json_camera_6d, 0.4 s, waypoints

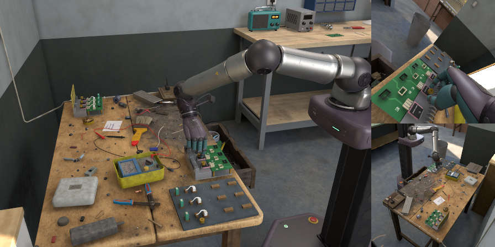R 50 109 1218, 1 89 46, 36 42 -83, 9, tips 12 30 124, 19 63 126, 7 45 70, -10 41 62, -22 41 55. Base. Camera 714, -1 -89 -46
{"arm": {"position": [0.050, 0.109, 1.218], "rotation": [0.933, -0.174, 0.315, 0.359, 0.422, -0.832], "gripper": 0.009, "thumb": [0.012, 0.030, 0.124], "index": [0.019, 0.063, 0.126], "middle": [0.007, 0.045, 0.070], "ring": [-0.010, 0.041, 0.062], "little": [-0.022, 0.041, 0.055]}, "base": [0.000, 0.000, 0.000]}

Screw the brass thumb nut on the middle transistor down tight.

{"arm": {"position": [0.050, 0.109, 1.218], "rotation": [0.936, -0.170, 0.307, 0.351, 0.424, -0.835], "gripper": 0.000, "thumb": [0.008, 0.043, 0.123], "index": [0.024, 0.050, 0.124], "middle": [0.007, 0.045, 0.069], "ring": [-0.010, 0.041, 0.061], "little": [-0.021, 0.041, 0.055]}, "base": [0.001, 0.000, 0.000]}
